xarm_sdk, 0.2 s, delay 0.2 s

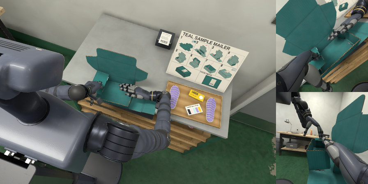R 407 -157 859, -42 60 -68, 26 80 54, 29, tips 55 104 74, 26 142 99, 4 153 102, -18 145 97, -40 123 85. L 342 14 926, -1 -1 -100, -99 10 1, 96, tips 15 12 123, 21 -104 125, 3 -106 125, -13 -107 122, -28 -104 102. Base. Camera -39 -268 1856, 46 7 -88, 32 -94 10
right.set_servo_cartesian([407.2, -157.0, 858.7, 141.6, -29.5, -176.8])
right.set_gripper_position(256)
right.move_thumb(55.4, 103.8, 74.2)
right.move_index(26.3, 141.9, 99.2)
right.move_middle(4.1, 153.4, 102.2)
right.move_ring(-17.8, 144.6, 97.0)
right.move_little(-39.6, 122.7, 85.1)
left.set_servo_cartesian([341.9, 14.3, 925.9, 179.4, -0.4, -95.8])
left.set_gripper_position(850)
left.move_thumb(14.7, 12.0, 122.8)
left.move_index(21.0, -104.3, 124.7)
left.move_middle(3.5, -105.8, 125.4)
left.move_ring(-12.9, -106.9, 122.0)
left.move_little(-28.0, -104.3, 102.2)
base.move(0.0, 0.0, 0.0)

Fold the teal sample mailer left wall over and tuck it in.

right.set_servo_cartesian([404.6, -157.1, 852.3, 141.7, -32.2, -176.9])
right.set_gripper_position(253)
right.move_thumb(55.4, 103.8, 74.1)
right.move_index(26.5, 143.8, 96.1)
right.move_middle(4.2, 153.5, 102.1)
right.move_ring(-17.4, 145.0, 97.4)
right.move_little(-41.7, 120.4, 87.6)
left.set_servo_cartesian([368.1, 32.2, 917.8, 185.0, -0.3, -103.9])
left.move_thumb(14.7, 11.7, 123.1)
left.move_index(21.0, -106.0, 124.0)
left.move_middle(3.5, -106.0, 125.3)
left.move_ring(-12.8, -106.5, 121.7)
left.move_little(-28.0, -103.9, 102.4)
